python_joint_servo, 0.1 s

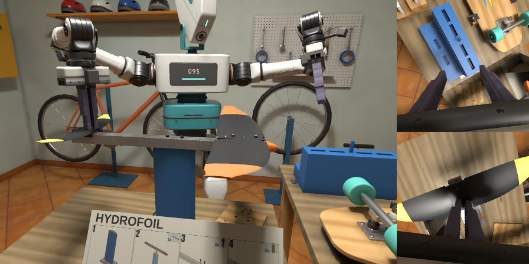R joints 127 52 -120 89 -68 91 165, 485 -332 412, 0 0 -100, -74 68 0, 8. L joints 114 73 -83 108 -89 102 91, 457 391 481, 34 7 -94, 79 -56 25, 72. Torso joints 377. Base. Camera 1201 -92 588, -96 10 -27, 10 99 1
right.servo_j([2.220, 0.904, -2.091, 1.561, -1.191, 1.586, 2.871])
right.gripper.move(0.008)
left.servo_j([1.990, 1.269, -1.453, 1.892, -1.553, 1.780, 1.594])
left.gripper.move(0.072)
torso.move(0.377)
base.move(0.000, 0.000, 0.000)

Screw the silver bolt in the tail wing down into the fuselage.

right.servo_j([2.219, 0.904, -2.091, 1.561, -1.188, 1.588, 2.868])
right.gripper.move(0.018)
